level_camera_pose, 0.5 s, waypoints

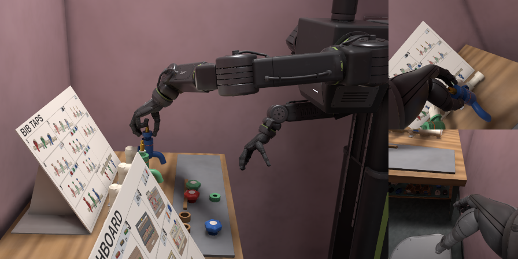R 231 595 1328, 8 84 -53, -88 31 36, 81, tips 13 -10 103, 18 89 104, 3 90 105, -11 90 102, -24 88 86. L -135 428 1181, 2 100 0, 99 -2 -13, 34, tips 13 -16 105, 20 -62 105, 5 -63 105, -8 -33 53, -18 -33 48. Camera 570, 1 33 94, 100 -3 0
R558649582508584447412531536081t500500500i500500500m500500500r500500500l500500500 L466607545502600500599498487034t500500500i500500500m500500500r500500500l500500500

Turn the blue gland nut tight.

L466607545500600500593500537025t500499500i499508500m500509500r500500502l500500502
